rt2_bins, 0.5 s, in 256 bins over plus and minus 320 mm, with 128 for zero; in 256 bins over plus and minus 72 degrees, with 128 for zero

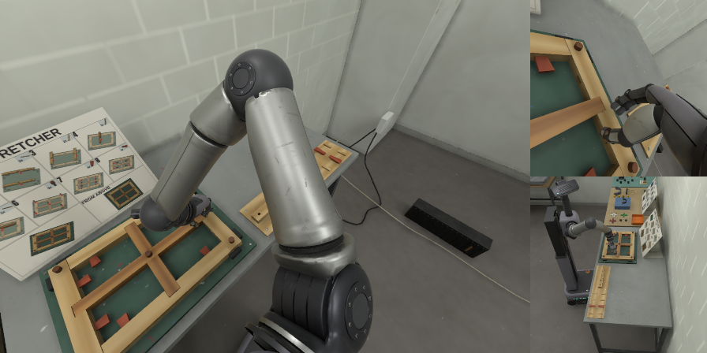R 420 -222 69, 2 2 -100, 25 -97 -1, 31, tips 12 17 104, 21 61 106, 5 61 105, -9 34 56. Base. Head -56 48. Camera 95 -67 589, 37 -55 -74, -83 -56 0

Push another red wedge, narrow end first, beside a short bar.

0 109 74 128 127 128 106 156 128 128 128 128 128 128 128 128 128 128 128 128 128 128 128 128 128
